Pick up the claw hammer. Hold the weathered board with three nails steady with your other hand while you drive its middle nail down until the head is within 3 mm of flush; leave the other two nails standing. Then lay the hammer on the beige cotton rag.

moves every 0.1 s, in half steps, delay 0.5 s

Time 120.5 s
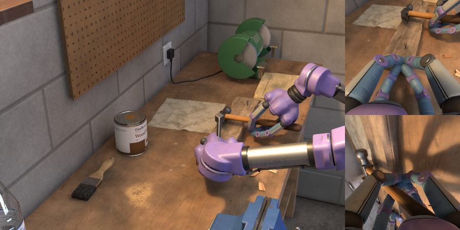C527 R564680590434572521518542411002t500489677i508499674m501511677r492501675 L530682548508547588574438526006t500516679i513504678m506490673r495502669

R502580499495500490500
R506714495481502465500
R502748501471502450500
R494730505467500442500
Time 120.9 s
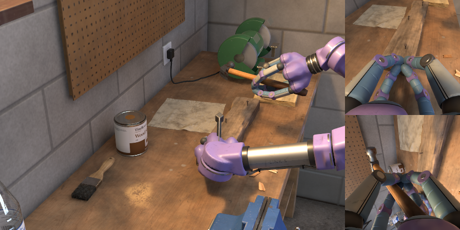C527 R564641590417548530505559419002t500489677i508500674m501511677r492502675 L530682548508547588574438526006t500516679i513504678m506490673r495502669

R496636505478500462500t500521486
R504464499505500510500
R508328494528498548500
R507298498530500553500
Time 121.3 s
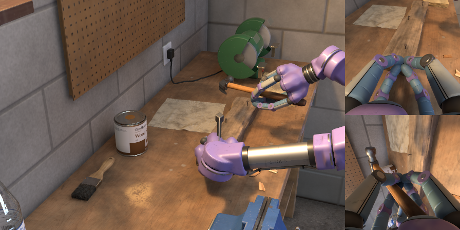C527 R564664589425561526512551415002t500489677i508500674m501511677r492502675 L530682548508547588574438526006t500516679i513504678m506490673r495502669

R499318504524500540500
R493346508516500530500t500520486i475500481m499468476r528498479
R491354508515500527500
R497460503505502510500
